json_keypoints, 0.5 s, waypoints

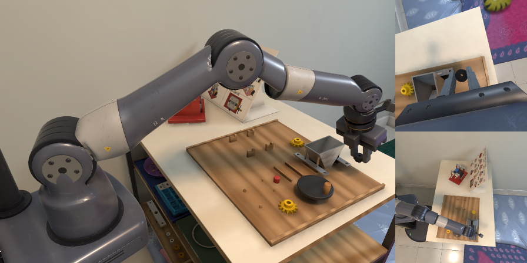R 731 -297 929, 37 -6 -93, -16 -99 0, 26. Base. Camera -42 -532 1423, 54 67 -51, 76 -65 -3
{"arm": {"points": [686.3, -290.1, 1040.3, 734.8, -274.3, 929.2, 727.4, -320.0, 929.2]}, "base": [0.0, 0.0, 0.000]}

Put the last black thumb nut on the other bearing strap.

{"arm": {"points": [675.8, -205.8, 1150.7, 713.5, -189.6, 1037.4, 717.3, -210.0, 1037.7]}, "base": [0.1, 0.5, 0.000]}
